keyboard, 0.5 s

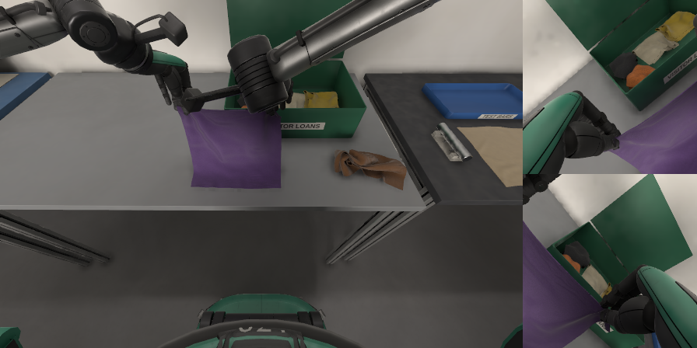R 20 272 381, 25 92 30, -9 -28 95, 0, tips 14 43 125, 24 52 126, 3 51 125, -13 47 122, -28 49 109. L -167 273 390, 9 100 -4, -15 -2 -99, 0, tips 13 -41 126, 21 -50 126, 4 -49 126, -13 -47 122, -28 -49 110. Base. Head 0 46. Camera 473, 0 81 59, 100 0 0

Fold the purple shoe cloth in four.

R> f56 w51 L> a1 f56 w52 j1
